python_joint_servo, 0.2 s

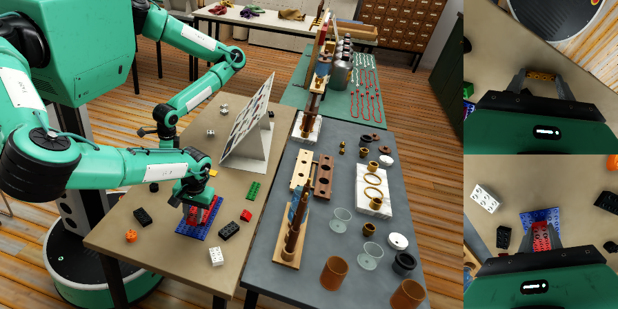R joints 81 32 -114 100 76 -64 -22, 527 -137 776, -1 -1 -100, -99 -11 1, 30. L joints 64 31 -118 127 -135 74 -45, 287 104 733, 0 0 -100, -45 89 0, 63. Torso joints 659. Base. Camera 824 -684 1475, -27 76 -59, 92 38 8
right.servo_j([1.416, 0.553, -1.998, 1.752, 1.327, -1.111, -0.391])
right.gripper.move(0.030)
left.servo_j([1.119, 0.545, -2.066, 2.219, -2.348, 1.295, -0.783])
left.gripper.move(0.063)
torso.move(0.659)
base.move(0.000, 0.000, 0.000)

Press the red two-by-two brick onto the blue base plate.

right.servo_j([1.394, 0.540, -2.003, 1.723, 1.320, -1.106, -0.395])
right.gripper.move(0.000)
left.gripper.move(0.053)
